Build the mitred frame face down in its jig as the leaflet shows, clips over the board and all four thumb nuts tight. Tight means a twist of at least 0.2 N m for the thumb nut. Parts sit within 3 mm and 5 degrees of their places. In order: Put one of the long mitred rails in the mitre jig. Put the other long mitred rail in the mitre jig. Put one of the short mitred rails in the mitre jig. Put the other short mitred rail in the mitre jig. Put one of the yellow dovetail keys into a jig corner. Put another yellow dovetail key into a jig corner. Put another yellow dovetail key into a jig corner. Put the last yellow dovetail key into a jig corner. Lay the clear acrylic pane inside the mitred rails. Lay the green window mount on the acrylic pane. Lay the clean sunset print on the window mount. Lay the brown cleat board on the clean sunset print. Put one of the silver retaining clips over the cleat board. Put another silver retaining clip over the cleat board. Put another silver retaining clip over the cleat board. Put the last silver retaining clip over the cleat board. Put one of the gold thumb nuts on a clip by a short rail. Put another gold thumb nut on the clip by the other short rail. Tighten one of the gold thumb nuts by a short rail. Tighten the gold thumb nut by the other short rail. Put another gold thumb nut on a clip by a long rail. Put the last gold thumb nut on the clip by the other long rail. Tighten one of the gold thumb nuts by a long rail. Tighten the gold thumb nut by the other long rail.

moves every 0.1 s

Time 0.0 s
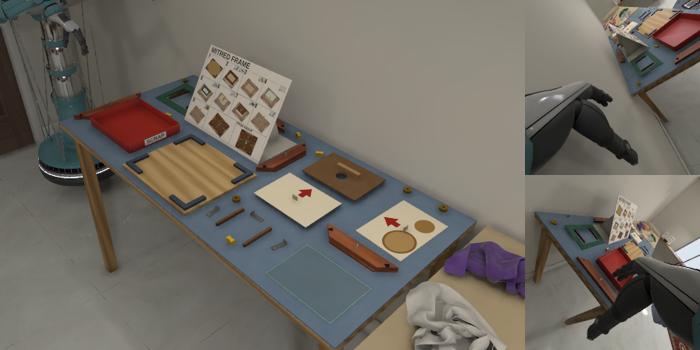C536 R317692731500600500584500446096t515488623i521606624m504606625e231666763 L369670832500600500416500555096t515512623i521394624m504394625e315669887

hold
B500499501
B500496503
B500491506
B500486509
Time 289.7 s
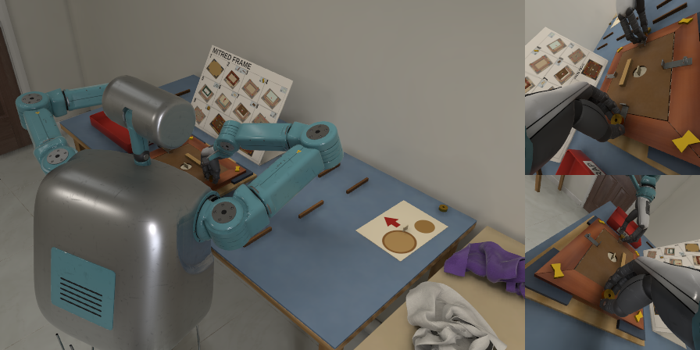C536 R464732571501600499453501588018t516531624i524563624m506564625e538667516 L418732620500600500400500504018t515470624i524436625m507437625e335683585

R500500501500550501500 L500500500500549500500
R500500501500554500500 L500501500500555500500
R500500501500556500500 L500501499500557500500
R501500500501557500500e454493529 L500500499500557501500e556498516
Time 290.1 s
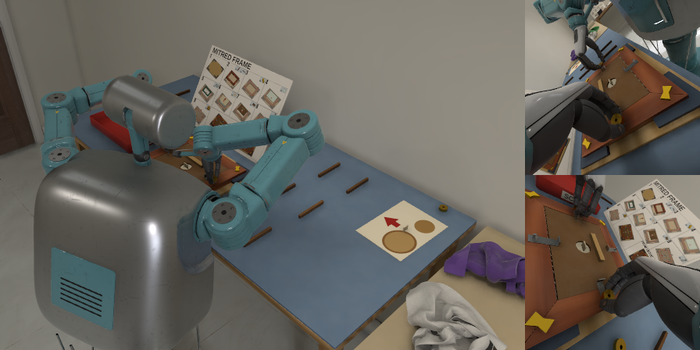C536 R463732571500600499525501597018t516530624i524563624m506563625e525664526 L419732620501600500429501570018t515470624i524436625m507437625e352686593

R501501500500557500500 L500500499500557502500
R501500499500554499500t500507498i499498500m500496499 L500500499500554501500t500493498i500504499e552496507
R500500499500534499500t500502500i500499500m500499500 L500500499500535501500t500498500i500501500m500501500
R500499499500510499500t500499500i500501500m500501500 L500498500501511502500t500501500i500499500m500499500
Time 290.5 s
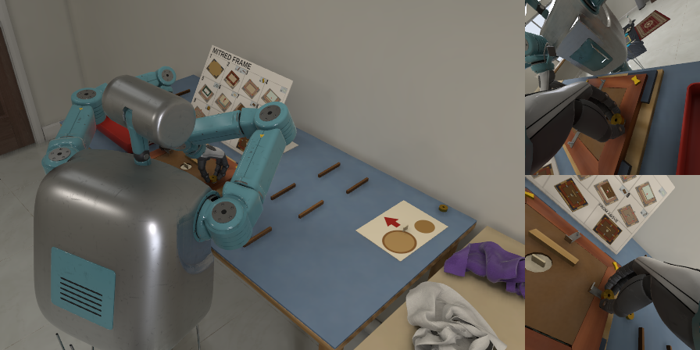C536 R463732572500600500581500558018t516530624i524563625m506564625e509665535 L419732619501600499490501599018t515470624i524436625m507437625e371685596

R501498499500480500500t500499500i500501500m500501500e513495492 L500498500501481502500t500501500i500499500m500498500
R501498500500456500500t500498500i500502500m500502500 L499498500501457501500t500502500i500498500m500498500
R500499500500445500500m500502500e545498475 L499499500500445501500t500502500i500498500m500497500e446499490
R500500500500442500500 L499500500500443500500m500498500
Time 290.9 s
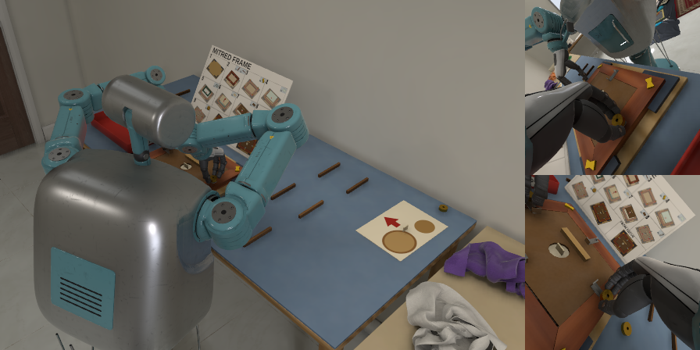C536 R464732571500600500546500589023t517527625i524565625m506566625e520663529 L419732619499600501445499584023t515472625i524434625m507434625e358684594

R500499500500442500500e547509469 L500500500500443500500t500502500i499500500
R500499499501443501500t499499500i500501500 L500499499500443500500
R500499499501447501500i499500500e531507473 L499499499500448499500e458495479
R501500500500452501500i499500500 L500500500500453499500i500499500
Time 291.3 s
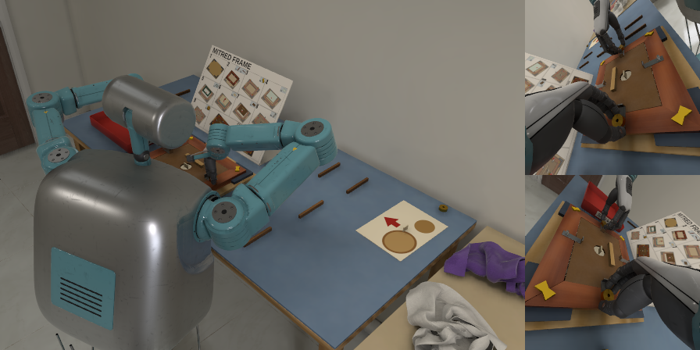C536 R464732571501600499469501595024t516527625i524566625m506567625e536667517 L419732619499600500402499520026t515474625i523434625m507433625e338683587

R500499501500455501500i500499500e513506488 L500500500500456499500
R500499501501458501500 L500500500500459499500t501500500
R500499501501460501500i501501500e508530502 L500499499501461499500
R500499501501460501500m500501500e504548509 L500500499500460500500
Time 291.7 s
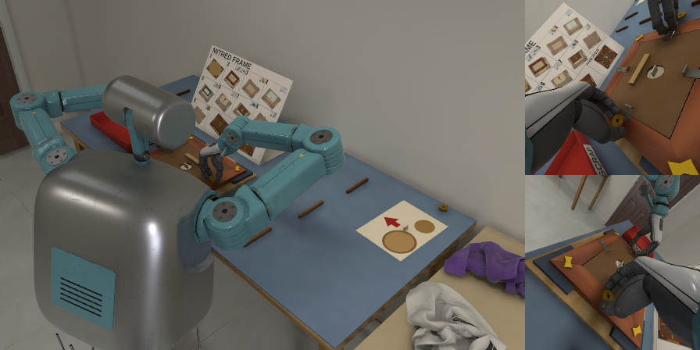C536 R463732571501600500420501560024t516527625i524565625m506567625e540673515 L419732619499600500408499461026t515474625i523432625m507433625e331681582

R501500500500457500500 L500500500500457500500
R501501500500454500500t499500500 L500500501500454500500
R499501500500450500500 L500500501501450500500
R499501500501446500500i500501501 L501500501501445500500
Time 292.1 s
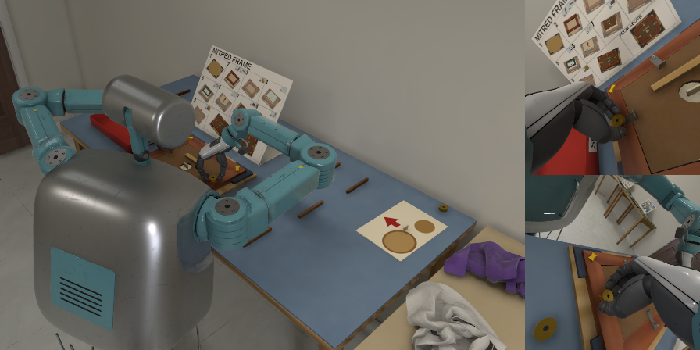C536 R464732571500600500400500500025t515527625i524566625m506568625e535688523 L418732619499600500450499413026t515474625i523432625m507433625e335678584

R500500500501443500500 L501500500501443499500
R500500500500443499500t500504500i500498501m500497500e455497532 L500500500501443500500t500496500i500503500m500502500
R499502500500443499500t500506500i500494500m500495500 L500501500500443500500t500494500i500505500m500505500
R499503500501447499500t500503500i500493500m500495500e455489524 L500502500500447501500t500498500e551493513
